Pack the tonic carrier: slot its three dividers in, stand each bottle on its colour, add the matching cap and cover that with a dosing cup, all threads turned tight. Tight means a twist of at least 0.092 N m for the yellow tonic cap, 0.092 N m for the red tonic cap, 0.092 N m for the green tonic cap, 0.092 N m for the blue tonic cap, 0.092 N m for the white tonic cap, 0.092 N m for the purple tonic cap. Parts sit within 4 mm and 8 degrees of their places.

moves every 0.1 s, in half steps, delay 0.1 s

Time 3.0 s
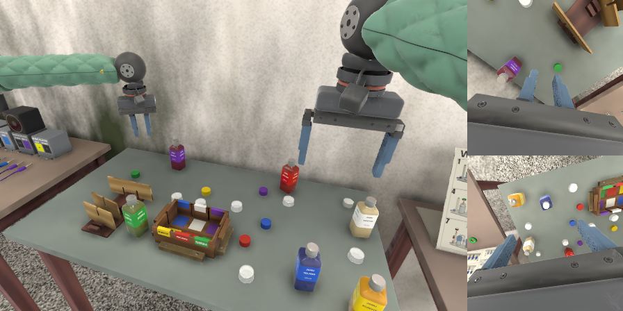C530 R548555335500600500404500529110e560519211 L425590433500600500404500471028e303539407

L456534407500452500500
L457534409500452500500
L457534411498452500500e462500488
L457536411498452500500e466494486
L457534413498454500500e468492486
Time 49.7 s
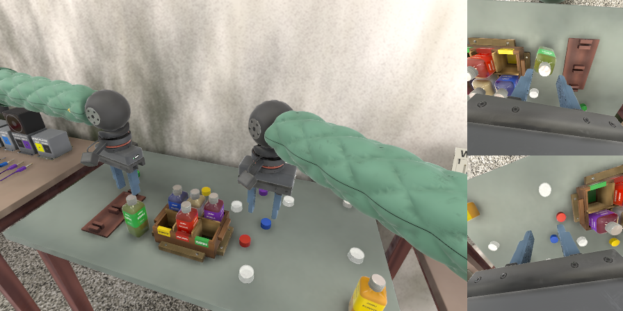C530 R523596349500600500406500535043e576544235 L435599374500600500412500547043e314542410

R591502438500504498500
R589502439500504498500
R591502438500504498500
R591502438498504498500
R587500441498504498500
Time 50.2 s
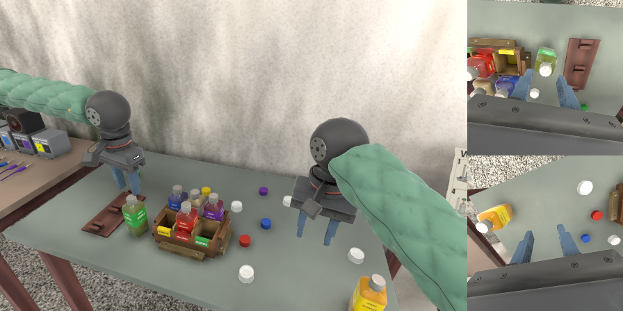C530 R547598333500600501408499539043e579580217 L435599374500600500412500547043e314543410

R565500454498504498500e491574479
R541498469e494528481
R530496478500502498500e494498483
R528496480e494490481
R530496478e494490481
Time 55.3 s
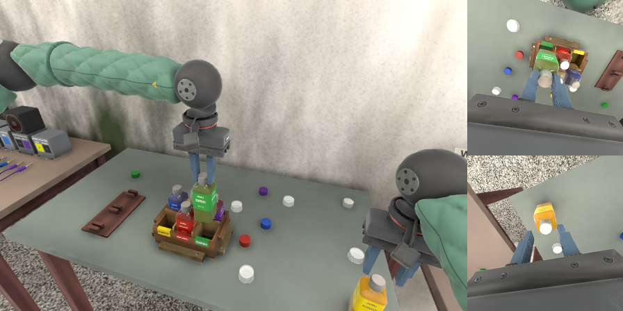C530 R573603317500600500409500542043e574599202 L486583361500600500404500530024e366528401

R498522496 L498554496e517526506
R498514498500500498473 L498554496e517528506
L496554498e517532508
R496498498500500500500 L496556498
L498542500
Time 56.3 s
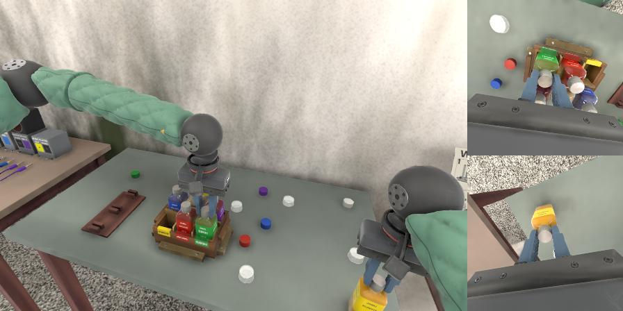C530 R573609317500600500409500542024e574602201 L487607361500600500404500529024e368538405

hold
R498492500 L498494498500500500509
R494474501 L498474498
R486452504 L494450501502498500500
R462444515 L484436514502494500500
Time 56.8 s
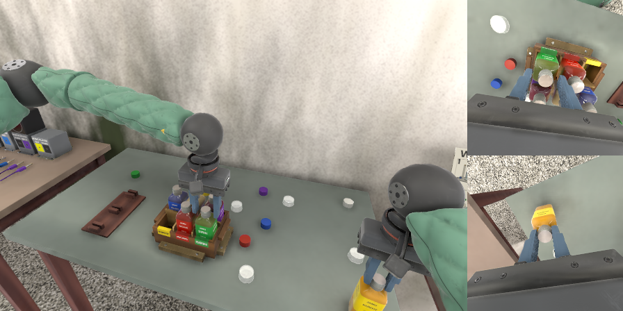C530 R572607317500600500409500542024e574601202 L487606361500600500404500529046e368538404

R435444528500498500500 L469436528500488500500
R416450538500496500500 L448464551498478500500e449488508
R405454544 L434496567500472500500e430500517
R401460544500496500500 L425514576500468500500e424510519
R403460544 L423518576500466500500e424514517
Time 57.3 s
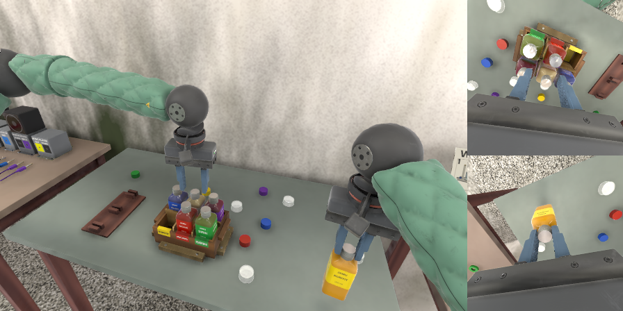C530 R555595325500600500409500541024e578587212 L477595372500600500401500514046e354532406

R401460544500496500500 L421518578500466500500e421516516
R403460544 L423518578500468500500e425518513
R401458544502496500500 L423524578502466500500e427520511
R403458544 L426530573502468500500e433524508
R401458544500496502500 L426534573500468500500e434528508
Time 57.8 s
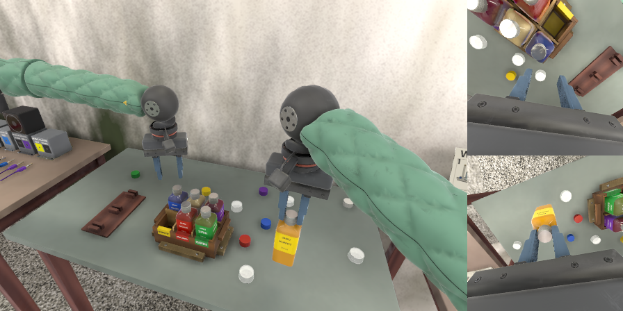C530 R529585337501600500407501538024e580564228 L456601393500600500401500483046e331535409

R399458547 L425536576500468500500e434528506
R401458546500496500500e480412587 L425536578500468500500e436528504
R403462544e476418588 L425536576500468500500e440530503
R401466544502496500500e470420588 L425536576500466500500e442530501
R401472544e465422591 L425538576502466500500e443530499
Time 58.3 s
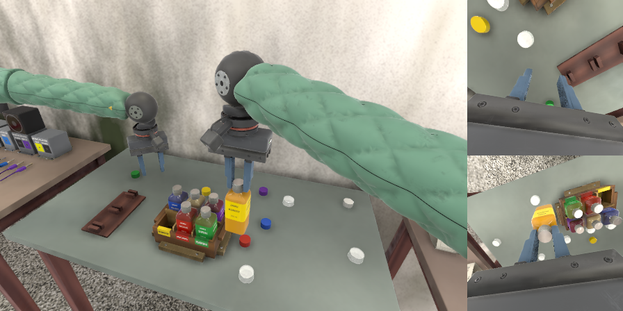C530 R504575349500600499406501535024e576540249 L437612414500600499411500455046e311541409

R399480547500496500500e461428593 L425538576502468500500e447532498
R397484549e456430598 L425536576500468500500e451530498
R397488549500496502500e452436599 L428534573500468500500
R397490547e447442597 L432532569500470500500
R408502541502496500500e451456591 L446524553502478500500
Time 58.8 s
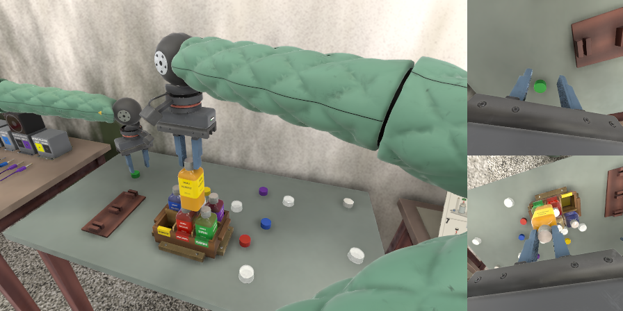C530 R477571362500600499405501532024e564520272 L417622434500600499429500430046e294548408

R425516533e457472580 L462516535502486502500
R454530520e475492559 L482504516502492502500
R479536509
R496524500 L502496498500500500500
hold
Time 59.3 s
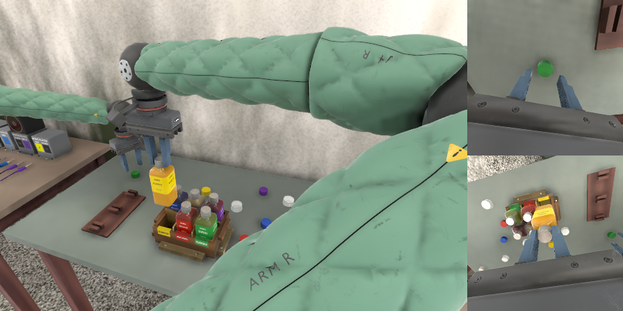C530 R460577370501600500405501530024e555513287 L408627443500600500438500421046e289550407

R500496498
hold
R498500500
R498524500
R500548498
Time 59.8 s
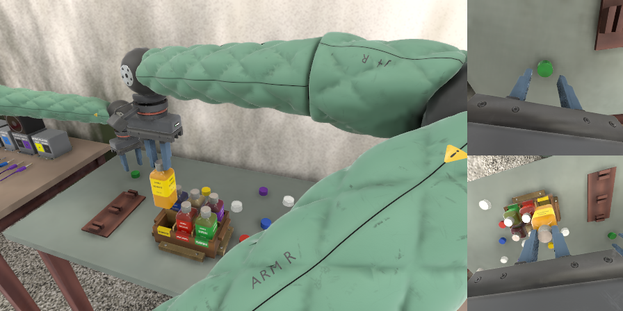C530 R460578370500600500405500530024e556514288 L408627443500600500438500421046e289550407

R500556498e507528525
R500556498e509530527
R500554498e505526526
R500554498e503524526
R498554498
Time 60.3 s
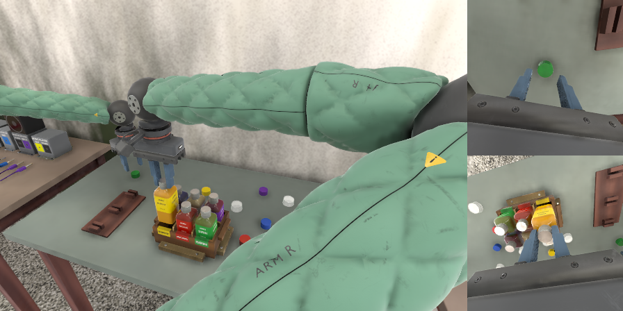C530 R460593370500600500405500530024e557519292 L408627443500600500438500421046e289550407

R498554498
R498542498
R500528498
R500512498
R498504498500500500513
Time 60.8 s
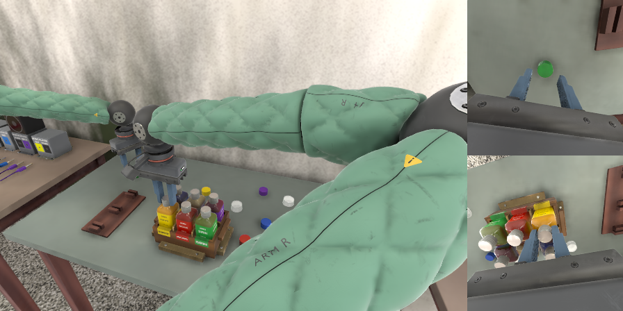C530 R460606370500600500405500530024e558522295 L408627443500600500438500421046e289550407

R498500498
hold
hold
R500492498e503512510
R500474498
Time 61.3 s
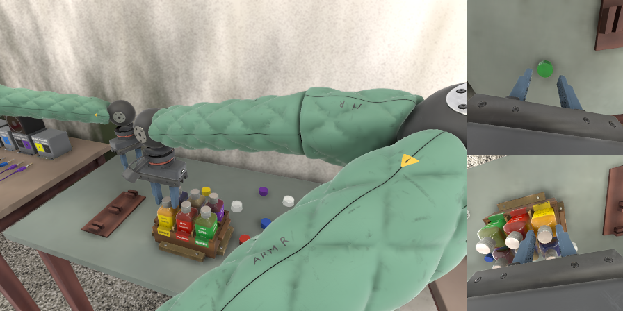C530 R460607370500600500405500530037e558522296 L408627443500600500438500421046e289550407

R502454498500496500509
R514438496500482500500
R532436494500464500500e518514470
R557460491500438500500e538544461
R579494488500418500500e545564458
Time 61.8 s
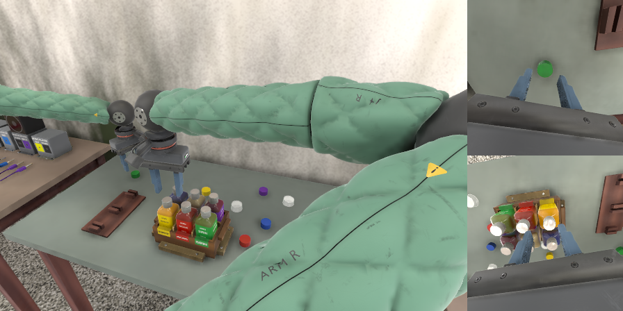C530 R464596370500600500401500516046e560522290 L408627443500600500438500421046e289550407

R587510489500410500500e547570454
R585516488500408500500e541568455
R583514488500406498500e537564455
R581514488500408498500e531558456
R579520490500410498500e520536453
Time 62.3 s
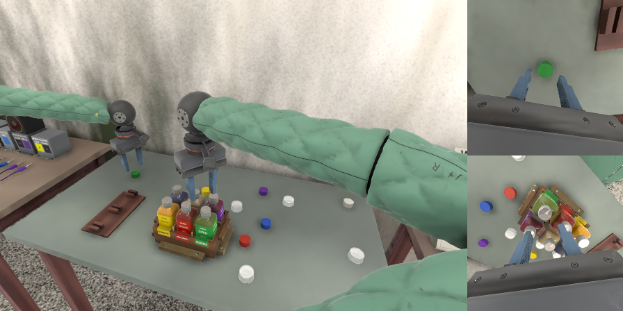C530 R487598367500600500421500439046e572540274 L408627443500600500438500421046e289550407

R579528490500414498500e516528452
R566548492500426500500e510518463
R550572494500444500500e503502477
R539586493500454498500e503506490 L498498498
R535586494502460498500e505516493
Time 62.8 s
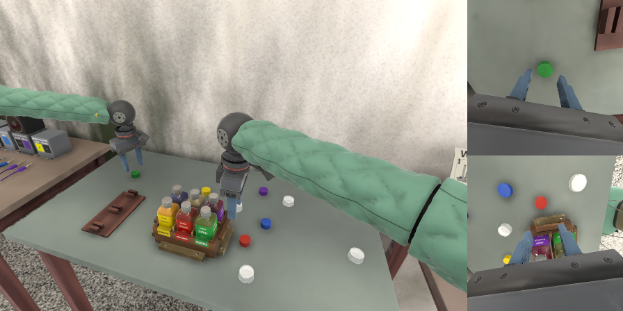C530 R506610365499600500480500402046e577547261 L408627443500600500438500421046e289551407

R528572495502468498500e502508500
R516548496500480500500e499500508
R506524497500490500500
hold
hold
